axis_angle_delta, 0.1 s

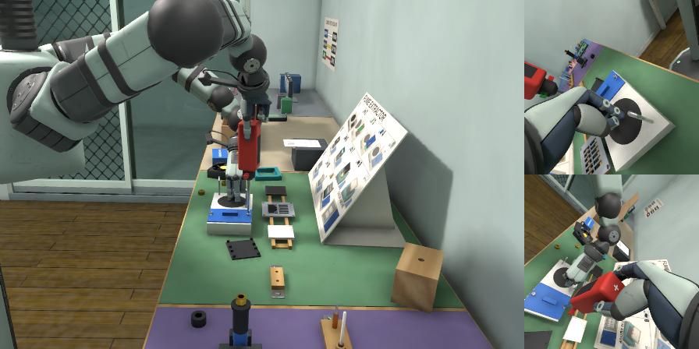R 457 -170 232, -2 2 -100, 72 69 0, 35, tips 13 14 105, 21 61 106, 7 62 105, -8 36 46. L 462 -81 41, 1 -1 -100, 53 85 0, 0, tips 11 -38 100, 21 -38 104, 3 -42 104, -9 -35 50. Base. Camera -9 -966 495, 49 79 -36, 85 -52 3

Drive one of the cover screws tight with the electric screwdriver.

right position: -0.1 -0.1 -0.8; rotation: -0.32 0.95 -0.03 0.6; gripper: 2.0; thumb: 0.6 4.4 -2.0; index: -0.4 -2.3 -0.8; middle: -0.3 -2.2 -0.9; ring: 0.0 0.0 0.0
left position: -0.1 0.4 -1.0; rotation: 0.86 0.46 0.24 0.8; thumb: -0.1 0.0 0.0; index: 0.2 -0.4 0.1; middle: -0.1 -0.4 0.2; ring: 0.0 0.0 0.0
base: 0.0 0.0 0.0
